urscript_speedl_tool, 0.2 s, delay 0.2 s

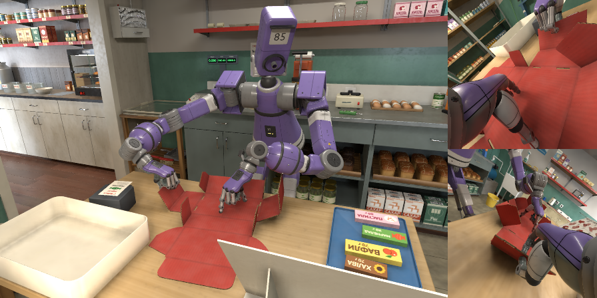R -225 538 1008, 19 98 -5, 95 -19 -26, 0, tips 18 36 105, 20 52 107, 6 43 67, -10 40 59. L 17 567 943, -1 100 0, 77 1 64, 72, tips 15 13 123, 15 -104 124, 6 -43 74, -10 -40 66. Base. Camera 580, -1 34 94, 100 3 0

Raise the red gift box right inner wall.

speedl(in_tool([0.001, 0.082, -0.096, 0.49, -0.04, 0.00]), a=5) # right
rq_move(254) # right
set_thumb([0.000, 0.000, 0.000]) # right
set_index([0.000, 0.000, 0.000]) # right
set_middle([0.000, 0.003, -0.011]) # right
set_ring([0.000, 0.004, -0.008]) # right
speedl(in_tool([0.000, 0.000, 0.000, 0.00, 0.00, 0.00]), a=5) # left
rq_move(104) # left
set_thumb([0.000, 0.000, 0.000]) # left
set_index([0.000, 0.000, 0.000]) # left
set_middle([0.000, 0.000, 0.000]) # left
set_ring([0.000, 0.000, 0.000]) # left
set_base([0.000, 0.000, 0.00])
